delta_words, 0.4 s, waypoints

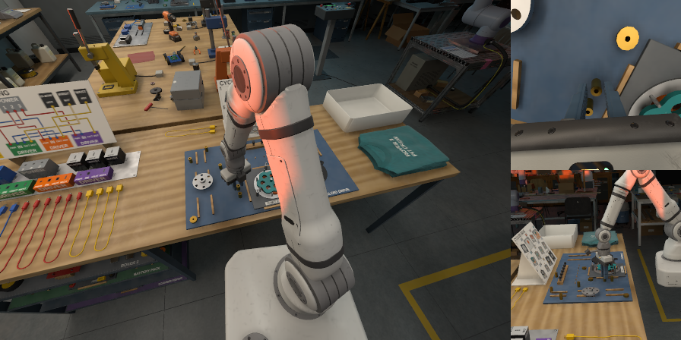R -74 666 441, 0 100 0, 78 0 63, 24. Base. Head -6 52. Camera 708, 0 79 62, 100 0 0

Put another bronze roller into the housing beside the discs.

R right 0 tipaway 0 close 24 B500500500
